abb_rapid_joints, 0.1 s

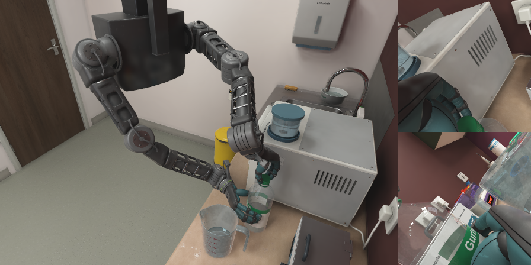R joints 34 -2 -80 45 119 69 30, 631 17 105, 90 44 -4, 44 -90 0, 72, tips 15 3 125, 21 91 128, 4 89 125, -12 89 122. L joints 83 -12 -101 37 65 -103 130, 628 16 247, 0 0 -100, -15 -99 0, 27, tips 16 -26 124, 23 -69 125, 6 -68 124, -10 -43 56. Torso joints 544. Base. Camera 923 -544 826, -61 56 -56, 67 74 1
T_ROB_R: MoveAbsJ [34.4,-2.1,-79.8,44.6,118.9,68.5,29.8], vmax, fine, tool0;
T_ROB_R: g_MoveTo 72.1;
T_ROB_R: Set_thumb [14.8,3.0,125.2];
T_ROB_R: Set_index [21.2,91.3,127.6];
T_ROB_R: Set_middle [4.3,88.9,125.3];
T_ROB_R: Set_ring [-11.8,89.5,121.6];
T_ROB_L: MoveAbsJ [82.6,-11.6,-101.5,37.0,65.5,-102.8,130.2], vmax, fine, tool0;
T_ROB_L: g_MoveTo 27.1;
T_ROB_L: Set_thumb [16.5,-26.4,124.1];
T_ROB_L: Set_index [22.8,-69.0,124.8];
T_ROB_L: Set_middle [6.0,-68.1,124.2];
T_ROB_L: Set_ring [-10.0,-43.3,56.0];
Set_torso [544.1];
Set_base [0.0,0.0,0.0];

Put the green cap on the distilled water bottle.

T_ROB_R: MoveAbsJ [34.4,-2.2,-79.8,44.2,118.9,68.4,29.9], vmax, fine, tool0;
T_ROB_R: g_MoveTo 57.1;
T_ROB_R: Set_thumb [12.0,34.0,122.3];
T_ROB_R: Set_index [20.7,82.1,128.6];
T_ROB_R: Set_middle [4.4,77.4,124.1];
T_ROB_R: Set_ring [-12.1,84.7,121.6];
T_ROB_L: MoveAbsJ [82.5,-11.6,-101.5,36.9,65.4,-102.6,130.3], vmax, fine, tool0;
T_ROB_L: g_MoveTo 12.2;
T_ROB_L: Set_thumb [19.3,-56.5,113.0];
T_ROB_L: Set_index [21.2,-52.1,119.7];
T_ROB_L: Set_middle [6.3,-56.3,120.0];
T_ROB_L: Set_ring [-10.0,-43.3,56.1];
